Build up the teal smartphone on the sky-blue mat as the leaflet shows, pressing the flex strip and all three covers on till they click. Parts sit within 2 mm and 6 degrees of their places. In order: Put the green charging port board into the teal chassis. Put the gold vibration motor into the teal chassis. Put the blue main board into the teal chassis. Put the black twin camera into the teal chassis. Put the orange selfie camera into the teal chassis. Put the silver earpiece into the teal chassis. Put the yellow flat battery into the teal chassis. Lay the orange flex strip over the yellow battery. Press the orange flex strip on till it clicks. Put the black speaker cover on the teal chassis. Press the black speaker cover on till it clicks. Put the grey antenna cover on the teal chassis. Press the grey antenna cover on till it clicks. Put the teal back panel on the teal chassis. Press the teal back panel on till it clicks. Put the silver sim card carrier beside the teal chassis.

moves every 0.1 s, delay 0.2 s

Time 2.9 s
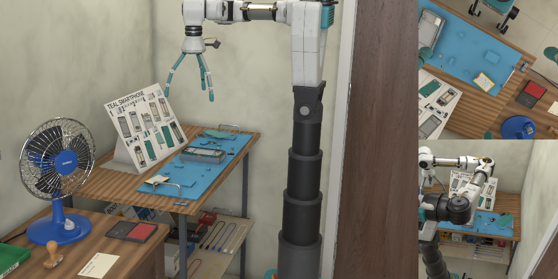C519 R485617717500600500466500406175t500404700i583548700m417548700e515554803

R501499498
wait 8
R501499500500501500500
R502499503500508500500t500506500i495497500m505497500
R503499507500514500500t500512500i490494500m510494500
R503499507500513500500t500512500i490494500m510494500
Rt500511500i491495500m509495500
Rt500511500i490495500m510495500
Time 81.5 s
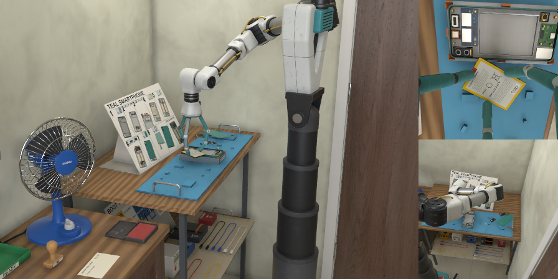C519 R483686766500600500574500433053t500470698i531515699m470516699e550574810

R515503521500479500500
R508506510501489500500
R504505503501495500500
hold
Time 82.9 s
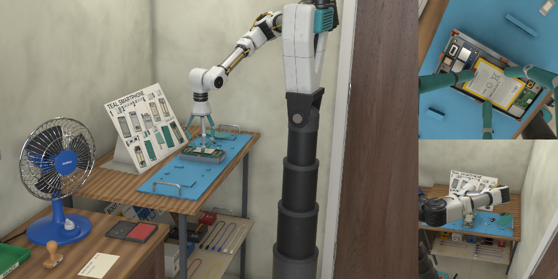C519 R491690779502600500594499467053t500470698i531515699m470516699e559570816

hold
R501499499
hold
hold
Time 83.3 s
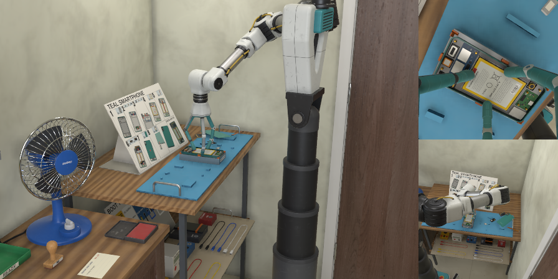C519 R491691779502600500595499467053t500470698i531515699m470516699e559571816

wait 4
Rt500502500i492497499m509497499
Rt500497501i497501500m503500500
Rt500492501i502503500m498503500
R500499499t500492501i503504500m497504500
Rt500494500i503504500m497504500
Rt500498500
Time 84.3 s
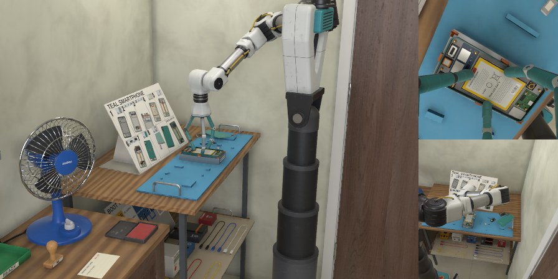C519 R491691779502600500595499467058t500465699i531517699m469517699e559571816

Ri503502501m497503501
Ri504502500m496502501
R501495498m496502501
R501490498
R500488498i504501501m496502501
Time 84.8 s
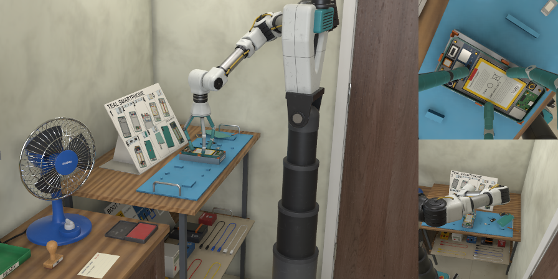C519 R491691779502600500595499467063t500461699i531519699m468519699e559571816

R500488499i500499501m499500500
R500492499m501499499
Ri498499499m502498499
Ri499499500
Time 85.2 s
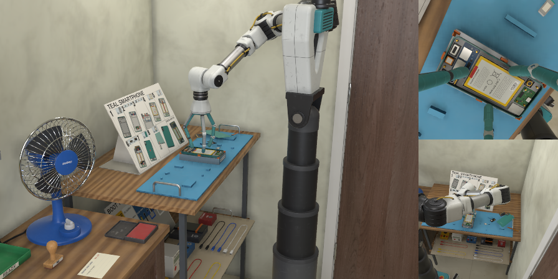C519 R491688779501600500595499467068t500461699i536520700m465521700e560569816

Ri499500500
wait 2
Rt500499501i501501501m499501501
Rt500487503i511506503m489507503
Rt500467504i529516504m472516504
Rt500455501i541523500m459523501
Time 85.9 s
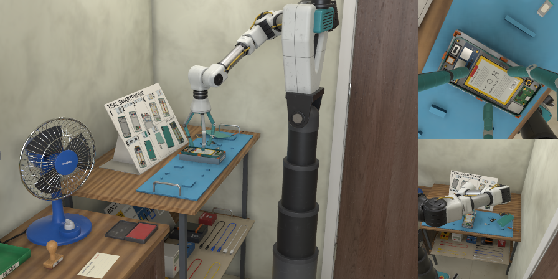C519 R491687779502600500595499467066t500461700i534520700m466519699e560569816

Rt500460497i537521496m464521497
Rt500477496m479512496
hold
hold
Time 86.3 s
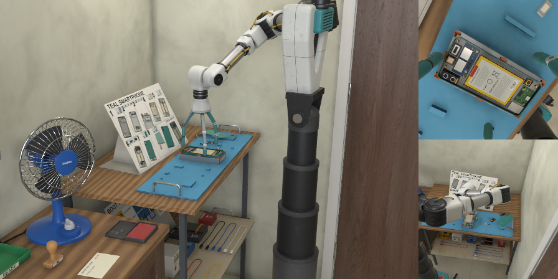C519 R491687779502600500595499467162t500413702i575543702m425543702e560569816

hold
R502497501500505500500t500504500i496498500m503498500
R504495505500512499500t500510500i491495500m508495500
R509496512500524499500t500511500i490494500m509495500
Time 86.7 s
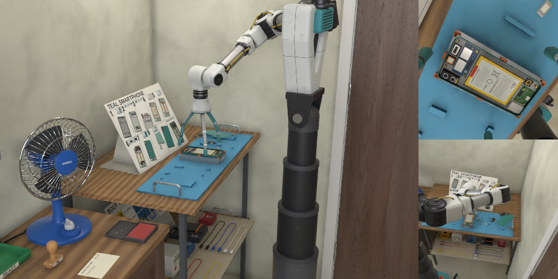C519 R491687779502600500594499467175t500404700i583548700m417548700e560569816

R513497519501536499500t500511499i490495499m509495499
R517499526501549499500t500511500i490495500m509495500
R520498532501559499500t500511500i490494500m509495500e530501509
R522499536501564499500t500512500i489493500m510494500e532499509
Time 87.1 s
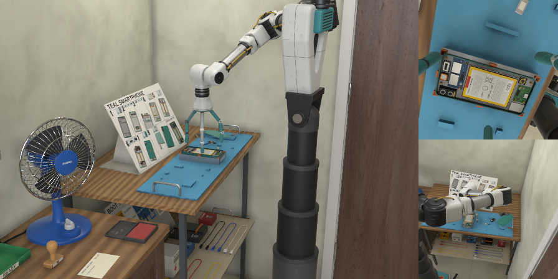C519 R494686784503600500581498441149t500419699i570540699m429541700e564569818

R522498538502566499500t500511500i490494500m509495500
R523499538502567498500t500511500i490494500m510495500
R523499538502567498500t500512500i489494500m510494500
R523499538502567497500t500512500i489494500m510494500
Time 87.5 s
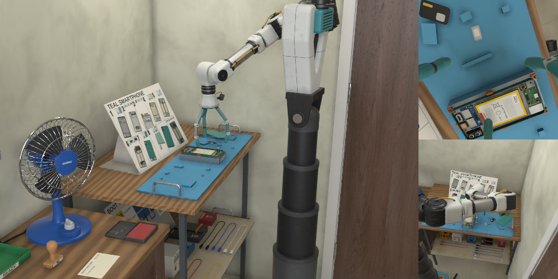C519 R501686796503600499521498402120t500434700i556532699m441534700e574569821

R523499537502567497500t500512500i489494500m510494500e525497504
R523498537503567497500t500505500i496497500m510494500
R523498537503567497500t500505500i496498500m504498500
R523498537503567497500i498499500m504498500
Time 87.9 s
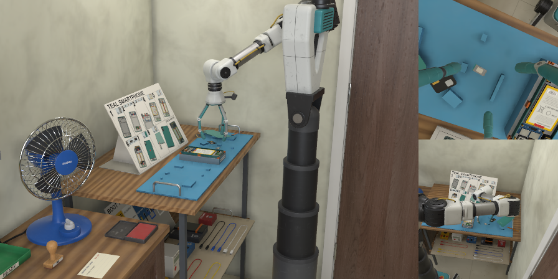C519 R508686809505600498447501416089t500450700i543525699m454526700e583569822

R524499538503567497500t500505499i494496499m504498499
R523499538504567497500t500501500i499499500m502499500e518497501
R523499538504567497500e515496501
R523498538504567496500
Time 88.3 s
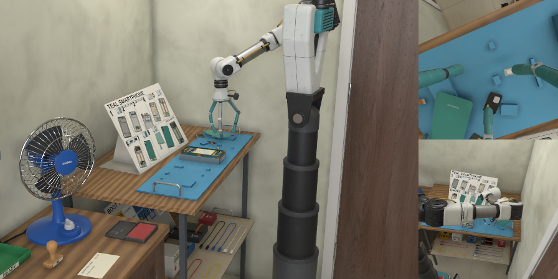C519 R516686822506600497403505477078t500455699i538522699m460523699e591569823

R523498537504567496500
R523499537505567496500
R523498537505567496500
R522499535505564496500e506500500
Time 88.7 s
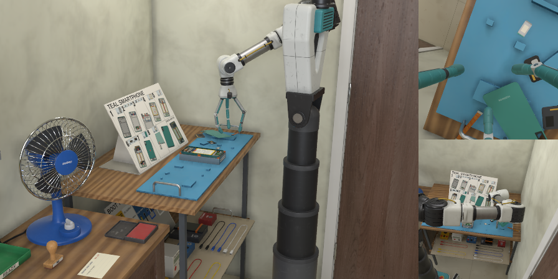C519 R523686835508600495415509552080t500453700i540523699m460523700e596568824

R520500532505560496500e503499500
R516505526504549497500
R512511519503538497500
R508514511502523498500
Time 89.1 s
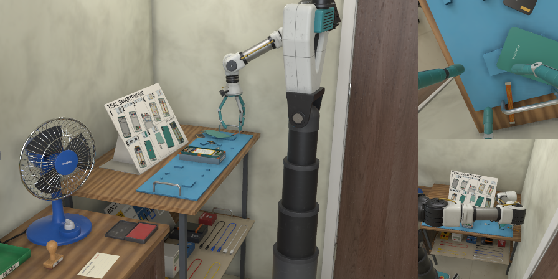C519 R530687847509599495471507595080t500453700i540523699m460523700e599567824

R504513505502512499500
R502509501
R501504499501502500500
hold
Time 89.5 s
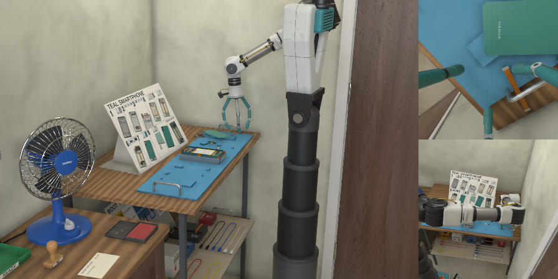C519 R532691852509599494498506600080t500454700i540523699m460523700e598569823

hold
hold
R501501498
R501505499
R501509499
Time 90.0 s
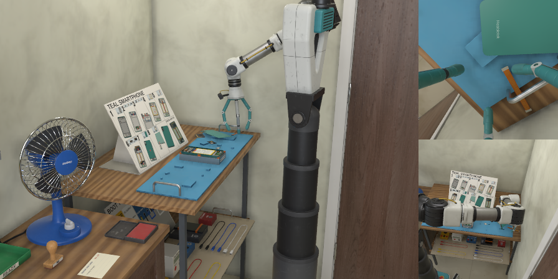C519 R532692852509599495499505600080t500454700i540523699m460523700e597570823

R501511499
R501510498
R502508498
R504504497
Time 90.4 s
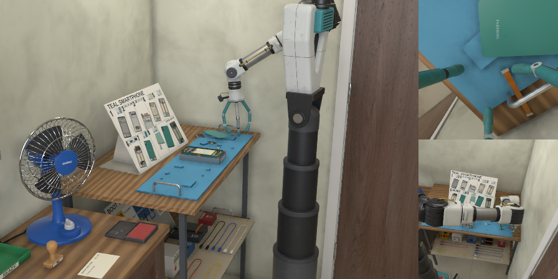C519 R532695852509599495499505600080t500454700i540523699m460523700e596571823

R508501496
R512499495
R514498494
R515498494
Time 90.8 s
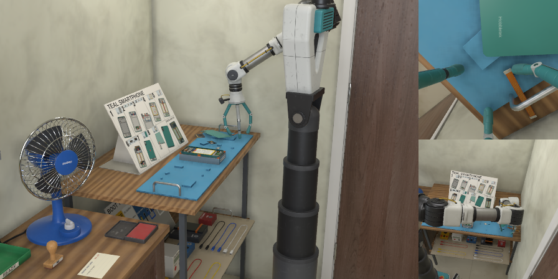C519 R534697851509599495499505600080t500454700i540523699m460523700e596572823

R514499494
R512499495
R510498496
R507495497
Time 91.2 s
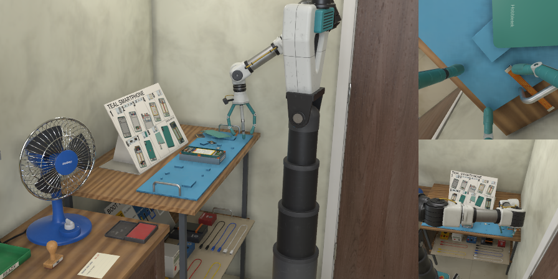C519 R538697850509599495499505600080t500454700i540523699m460523700e600571823

R503493498t500503500i497499500m502498500
R501491499t500508489i493496489m507496489
R499492499t500512477i490494478m510494478
R499494499t500512471i490494471m510494471
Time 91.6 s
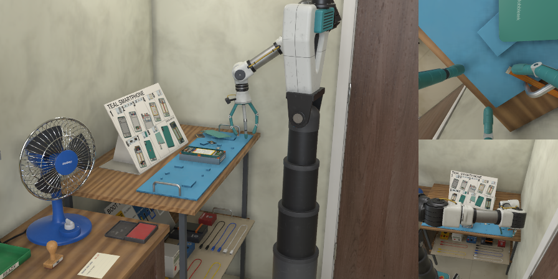C519 R540696850509599495499505600077t500456699i539522699m461522699e603570823

R498496500501499501500t500511480i491495480m509495480
R497498501501499502500t500511491i491495490m509495490
R495498502501498503500t500510498i492495498m508495497
R493498503502498503500t500510500i491495500m509495500
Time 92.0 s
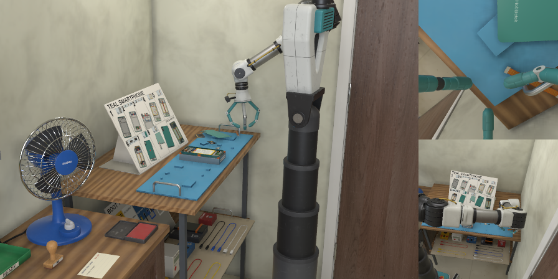C519 R540695850509600495498505600043t500472668i524514669m476514669e604570823

R491498504502498504500t500505500i496498500m505498500
R490499505502498504500t500504500i496498500m504498500
R490500505502498504500t500503498i497498498m503498498e495500500
R490506504502498504500t500501500i498499500m501499500
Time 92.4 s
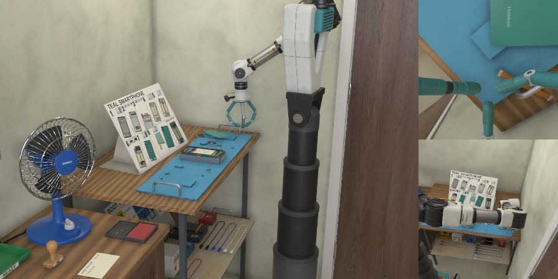C519 R537695852505600497496503600022t500483668i515509668m485509668e604570823

R492512503502498503500
R495515502502498502500
R497514501
R498509500
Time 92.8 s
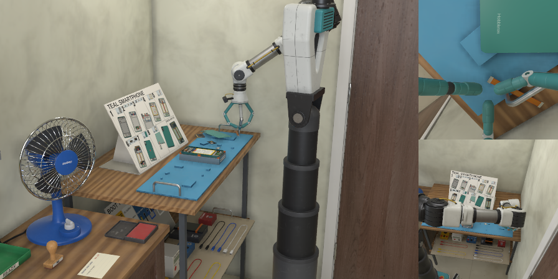C519 R534698854501600499494501600018t500485667i513508668m487508668e602570823

hold
hold
hold
hold
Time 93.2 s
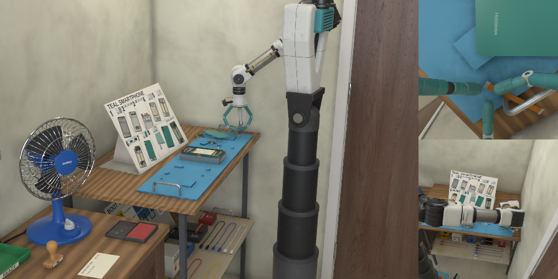C519 R533701854501600500493500600018t500485667i513508668m486508668e600572822

R500500498
R500502498
R500503498500500501500
R500504498
R500505499
R500505499500501500500
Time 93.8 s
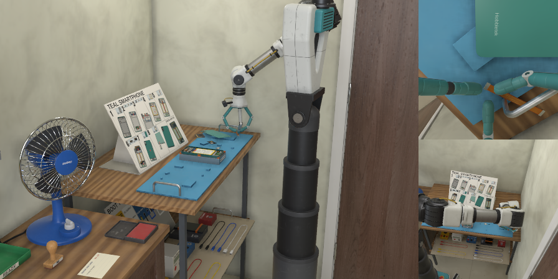C519 R533702854500600500493500600018t500485667i513508668m486508668e599573822

R500505499
R500505498
R501505498
R501505498
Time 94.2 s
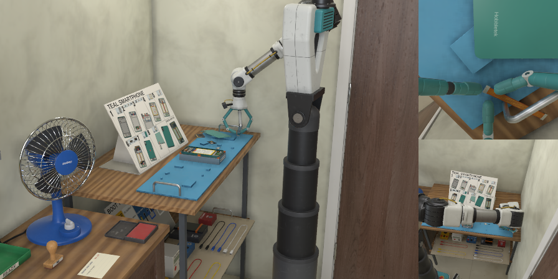C519 R532704854500600500493500600018t500485667i513508668m486508668e598574822

hold
R501502498
hold
hold
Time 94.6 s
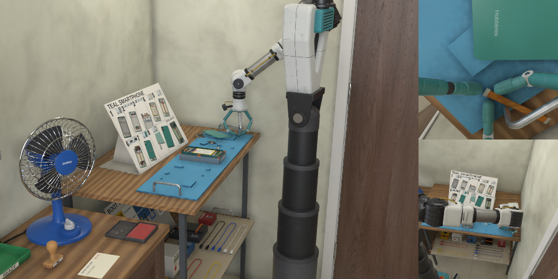C519 R533706854500600500494500600018t500485667i513508668m486508668e598575822

Rt500505500i496497500m504497500
R500498499
Rt500505500i495497500m505497500
Rt500505500i495498500m505498500
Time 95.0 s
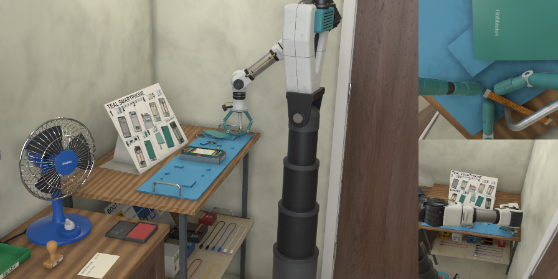C519 R533707854500600500494500600016t500486667i512507668m487507668e597576822

Rt500505500i499500500m501500500
Rt500500499i498500499m502500499
Rt500501498i496498497m504498497
Rt500502498i495497497m506497497
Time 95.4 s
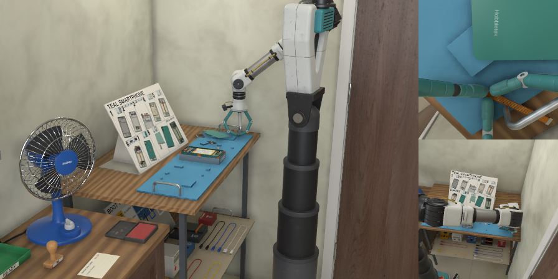C519 R533706854500600500494500600006t500492668i508504668m491505668e597576822

hold
hold
R500496497t500503499i494497497m506497497
R500494497t500503498
R499490497m507497496
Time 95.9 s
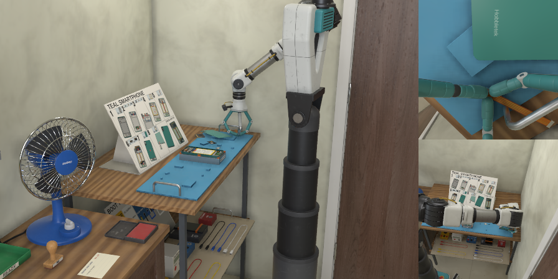C519 R533707854500600500494500600005t500493666i508504667m491504667e597576822

R499488496
R497489492
R496490487
R494492480
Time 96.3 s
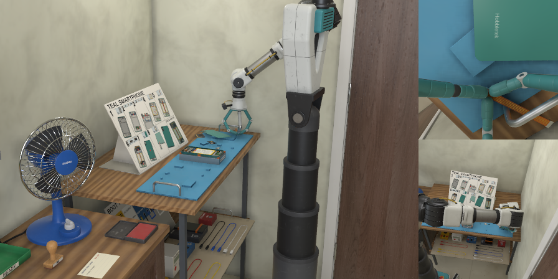C519 R532704854500600500494500600005t500493666i508504667m491504667e598575822

R492493472
R490494462e500497501
R487494453500498500500
R483493444500496500500
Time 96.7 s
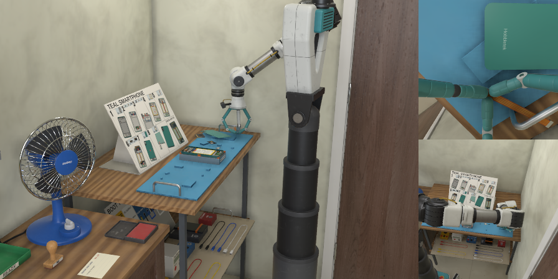C519 R530702848500600500494500600005t500493666i508504667m491504667e600573822

R480492437500491500500
R477488431500481500500
R475485426500469500500e485502500
R474482425500460500500e480501500
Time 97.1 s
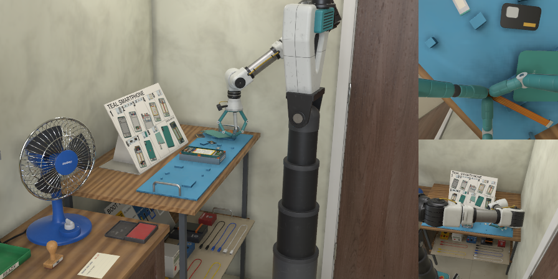C519 R525700832500600500489500599005t500493666i508504667m491504667e599573822

R474482426500455500500e475503499
R476486432499456500500e473504498
R479492438499461500500e472506497
R481497445499466500500e472507496
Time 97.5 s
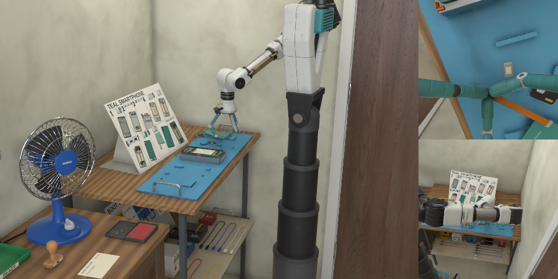C519 R517695807500600501451499587005t500493666i508504667m491504667e593574822

R483501448499469500500e471510494
R484503453499472500500e472510493
R486504458499476500500e474509493
R489504467499481501500e479507494
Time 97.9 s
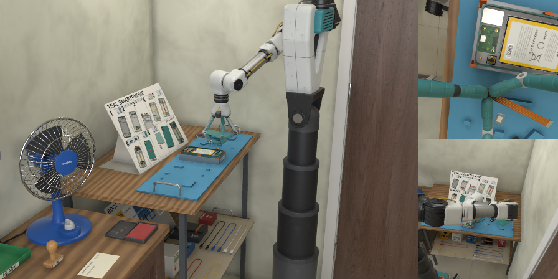C519 R510694788500600500419500559005t500493666i508504667m491504667e583577821

R492503476500486501500
R496501486
hold
R500499497500499500500
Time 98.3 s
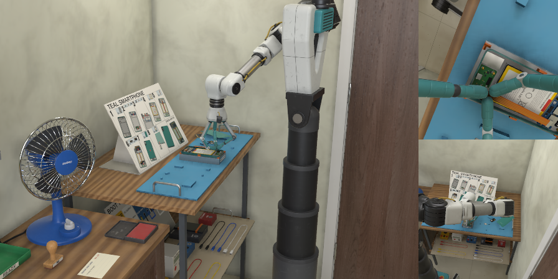C519 R506696776500600499407500538005t500493666i508504667m491504667e575579818

hold
hold
R500499499499500500500
R500501499496500502500
R500503499493500503500
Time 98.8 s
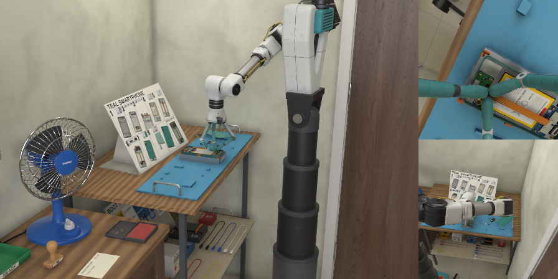C519 R506696775500600499406500535005t500493666i508504667m491504667e574580818

R501505499493499503500
R501505499
hold
hold
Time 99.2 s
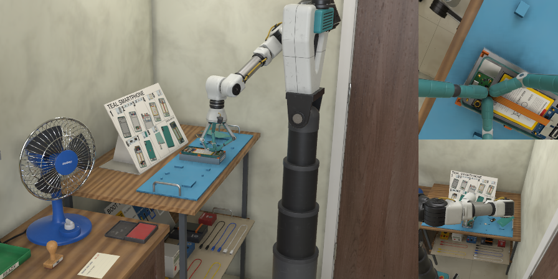C519 R505697775497600493406500535005t500493666i508504667m491504667e577580819

hold
hold
hold
R501499499
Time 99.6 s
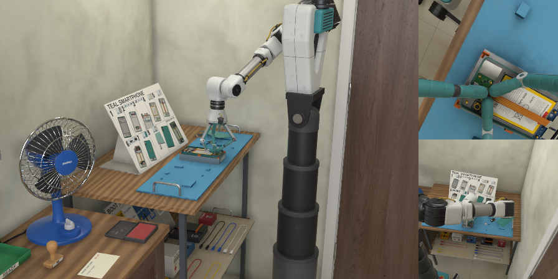C519 R505698774497600491406500534005t500493666i508504667m491504667e577580819

hold
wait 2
Rt500503499i495498497m505498498
Rt500501499i498499499m502499499
Rt500499500i501500500m499500500
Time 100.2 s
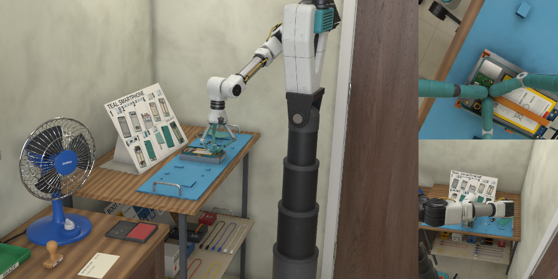C519 R506698774497600491406500534005t500493666i508504667m491504667e578580819

Rt500498500i501501500m499501500
Rt500497500i502501500m498501500
Rt500497500i503502500m497502500
Rt500496500i504502500m497502500
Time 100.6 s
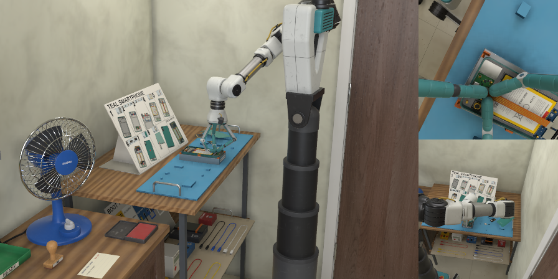C519 R506698774497600491406500534006t500492666i508504667m491504667e578580819

Rt500497501i503502500
Rt500497501i502502500m499502500
Rt500494501i504503500m496503500
R500497499
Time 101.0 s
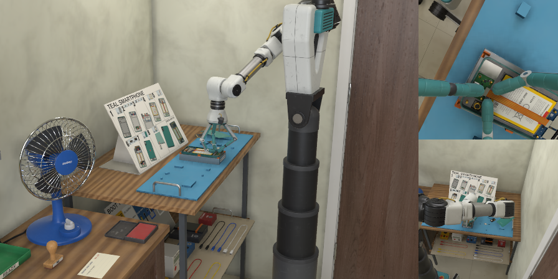C519 R506698774497600491406500534015t500487666i512506668m487506668e578580819

R500494499
R500490499
R501490499
R501492498
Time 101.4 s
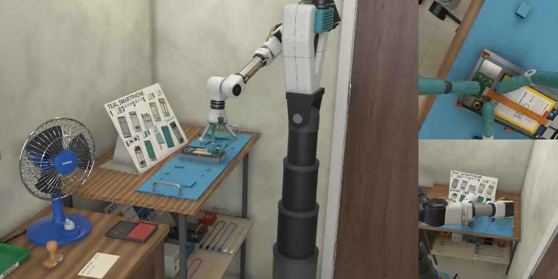C519 R505697774497600491406500534025t500481667i516509668m484509668e578580819

hold
hold
hold
R495499501501500499500t500503500i497499500m503499500
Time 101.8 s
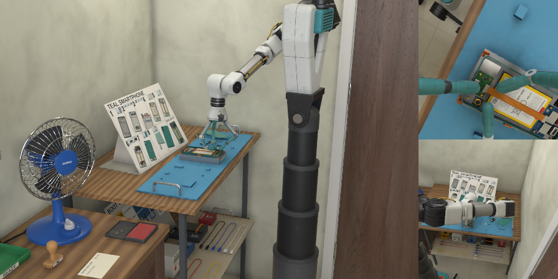C519 R506695774497600491406500534025t500481667i516509668m483509668e578579819

R489499503503500499500t500505500i495497500m505498500
R479499507505500498500t500505500
R472500509506500498500t500505500i496497500m504497500
R472503509506500498500t500505500i495497500m504497500
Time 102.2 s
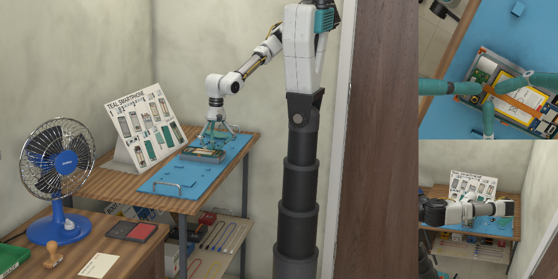C519 R504695775498600493406500534017t500485667i513507668m487508668e577579819

R478505506505500498500t500505500m504497500
R488505503t500505500i495498500m504498500
Rt500505500i495498500m504498500
Rt500505500i495497500m504498500
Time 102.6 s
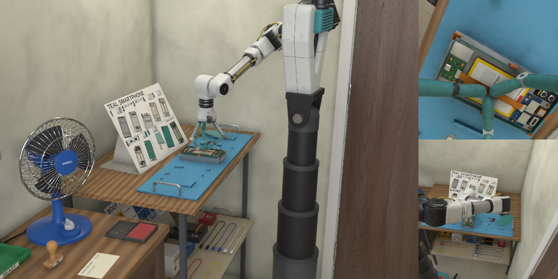C519 R495697779500600499406501534005t500491667i507504668m492505668e568580816

Rt500501500i499499500m501499500
Rt500503498i496497497m504498498
Rt500504498
R500500499t500504498
R501502499
R501505499t500503498e499501499
R501506499e499501499
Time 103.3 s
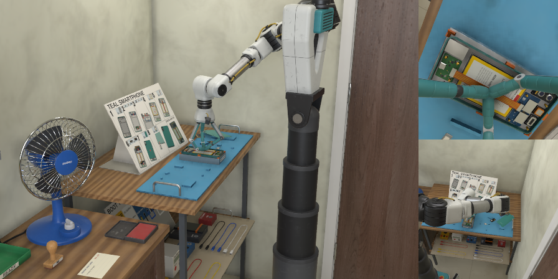C519 R494697779500600500406500534000t500495668i505503668m494503668e566581815

R500506499e498501499
R500508499t500505497i493496496m507496496
R500510499t500508496i490494494m510494494
R500511499
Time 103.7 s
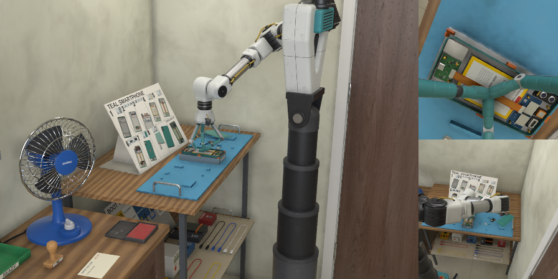C519 R494698779500600500406500534000t500495667i505503668m494503668e566581815

R501513499t500507497
R500499499500500500500
hold
R500499499
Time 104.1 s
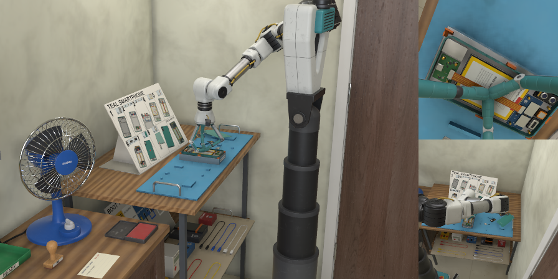C519 R494699779500600500406500534000t500496665i504503665m495503665e565582815

hold
hold
hold
R501499498t500506497i492495495m508496495
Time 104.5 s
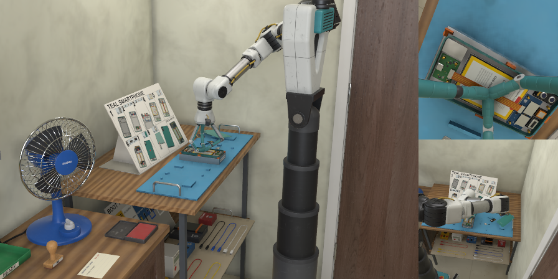C519 R494699779500600500406500534000t500496666i504503667m495503667e566581815

R501498498t500500499i498499498m502499498
R501493498t500490501i508504500m493504500
R501489499t500485502i513507501m488507501
R500489499t500487501m489507501
R501493499t500493501i507504501
